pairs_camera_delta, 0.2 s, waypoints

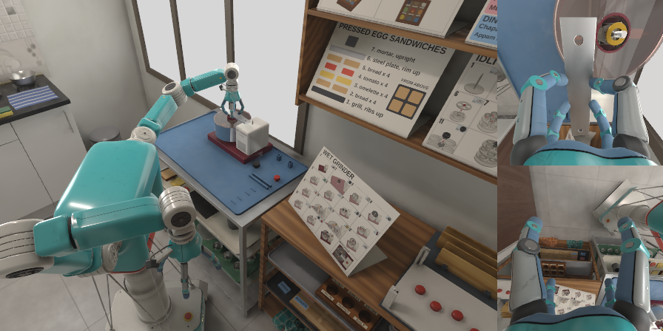R -149 255 798, 0 78 63, -5 -63 78, 126, tips 0 -73 123, 72 0 123, 0 72 123, -72 0 123. L -78 -267 1612, 0 79 61, 6 -61 79, 44, tips 0 26 120, 32 0 122, 0 -31 122, -29 0 122. Base. Camera 1035, 0 -78 -63

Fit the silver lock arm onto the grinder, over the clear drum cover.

R: position x=+0 y=+0 z=+0 rotation rx=+0.0 ry=+0.2 rz=+0.0 index index_x=+0 index_y=+0 index_z=+0 ring ring_x=+0 ring_y=+0 ring_z=+0 | L: position x=+6 y=-9 z=+10 rotation rx=+1.0 ry=-0.7 rz=-0.2 grip=-15 thumb thumb_x=+0 thumb_y=-23 thumb_z=-13 index index_x=-36 index_y=+0 index_z=-19 middle middle_x=+0 middle_y=+41 middle_z=-25 ring ring_x=+40 ring_y=+0 ring_z=-25 | base forward=+0 left=+0 turn_left=+0.0
